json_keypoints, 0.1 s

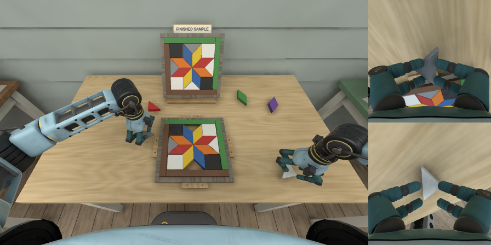R 294 -378 28, 1 1 -100, -57 -82 -1, 26, tips 19 -21 109, 19 21 109, -19 21 109, -19 -21 109. L 432 160 43, 0 0 -100, 96 -29 0, 16, tips 19 16 108, 19 -16 109, -19 -16 109, -19 15 109. Base. Head 0 55. Camera 125 -1 567, 57 0 -82, 0 -100 0
{"right": {"points": [293.8, -378.5, 148.1, 307.5, -359.1, 28.3, 281.3, -396.5, 27.9], "thumb": [18.5, -20.9, 109.1], "index": [18.6, 20.9, 109.1], "middle": [-18.6, 21.0, 108.8], "ring": [-18.6, -20.7, 109.4]}, "left": {"points": [431.7, 159.9, 163.5, 449.0, 155.2, 43.5, 414.8, 165.4, 43.5], "thumb": [18.6, 15.7, 108.5], "index": [18.6, -16.2, 109.2], "middle": [-18.6, -15.7, 109.1], "ring": [-18.6, 15.2, 108.7]}, "base": [0.0, 0.0, 0.000], "head": [0.000, 0.960]}

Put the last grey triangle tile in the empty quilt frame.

{"right": {"points": [293.9, -378.8, 147.6, 307.6, -359.5, 27.8, 281.5, -396.6, 27.4], "thumb": [18.5, -21.0, 109.1], "index": [18.6, 20.7, 108.9], "middle": [-18.6, 21.1, 108.7], "ring": [-18.6, -20.8, 109.3]}, "left": {"points": [447.8, 95.0, 164.0, 458.3, 92.4, 44.0, 437.5, 96.5, 44.0], "thumb": [18.6, 10.7, 105.4], "index": [18.6, -7.4, 104.1], "middle": [-18.6, -7.8, 104.0], "ring": [-18.6, 8.0, 104.4]}, "base": [0.1, -0.1, 0.000]}
